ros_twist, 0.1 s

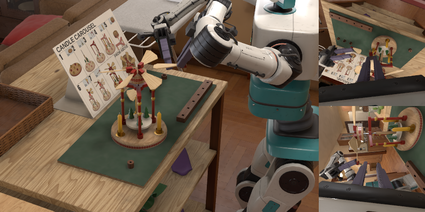R 438 -53 216, -30 94 -12, -17 -18 -97, 32. L 366 88 297, 45 -20 -87, -17 94 -31, 11. Base. Camera 119 1633 1109, 17 -83 -53, -98 -20 0

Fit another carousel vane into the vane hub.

right_twist: {linear: {x: 0.000, y: 0.000, z: 0.000}, angular: {x: 0.00, y: 0.00, z: 0.00}}
right_gripper: {position: 0.032}
left_twist: {linear: {x: 0.130, y: 0.111, z: 0.138}, angular: {x: 0.28, y: -0.14, z: -0.95}}
left_gripper: {position: 0.008}
cmd_vel: {linear: {x: 0.000, y: 0.000}, angular: {z: 0.00}}
